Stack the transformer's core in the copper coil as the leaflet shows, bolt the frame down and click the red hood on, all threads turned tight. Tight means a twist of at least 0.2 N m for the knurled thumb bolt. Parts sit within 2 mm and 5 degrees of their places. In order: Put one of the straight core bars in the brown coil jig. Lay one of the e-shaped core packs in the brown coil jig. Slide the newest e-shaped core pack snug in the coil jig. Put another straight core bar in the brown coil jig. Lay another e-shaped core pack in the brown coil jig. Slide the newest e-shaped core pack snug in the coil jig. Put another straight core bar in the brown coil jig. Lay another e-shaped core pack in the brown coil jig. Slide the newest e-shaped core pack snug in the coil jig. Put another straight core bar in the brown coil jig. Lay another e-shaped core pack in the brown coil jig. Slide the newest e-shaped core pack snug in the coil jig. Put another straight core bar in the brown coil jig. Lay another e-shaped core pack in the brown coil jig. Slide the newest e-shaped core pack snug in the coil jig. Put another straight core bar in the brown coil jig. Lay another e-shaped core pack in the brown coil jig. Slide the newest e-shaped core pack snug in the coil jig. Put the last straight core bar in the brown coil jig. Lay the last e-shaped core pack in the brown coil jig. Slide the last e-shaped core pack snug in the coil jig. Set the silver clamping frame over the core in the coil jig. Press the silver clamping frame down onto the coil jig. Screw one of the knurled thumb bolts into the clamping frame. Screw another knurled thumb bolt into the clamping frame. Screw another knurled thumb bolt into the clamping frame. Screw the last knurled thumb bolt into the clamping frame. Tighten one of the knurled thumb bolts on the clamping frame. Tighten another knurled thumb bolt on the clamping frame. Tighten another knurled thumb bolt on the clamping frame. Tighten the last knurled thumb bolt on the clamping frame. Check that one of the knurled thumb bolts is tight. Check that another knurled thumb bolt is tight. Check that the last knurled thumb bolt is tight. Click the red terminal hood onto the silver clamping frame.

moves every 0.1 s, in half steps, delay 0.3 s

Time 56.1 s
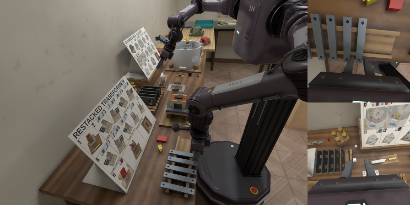C534 R501608515452587513526500597035e571529568 L537649369500600500527500596028e577534325

hold
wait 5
L505460519
L509424542
L512418565
L518432581
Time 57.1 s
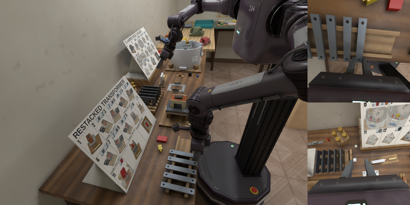C534 R501608515452587513526500597035e571529568 L537649369500600500527500596019e577534325

L518438589500500500500
L518438589
L519436587e439478544
Re496494499 L518438589e435462557
L518442591e431452569
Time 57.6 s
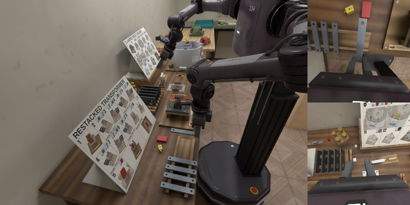C534 R501608515452587513526500597035e571529568 L540630387500600500526500596019e571530328

L518448593e432444581
L517456597e437450588
L516462601e445448600
L514468602502498500500e454462605
L514476602e463470601
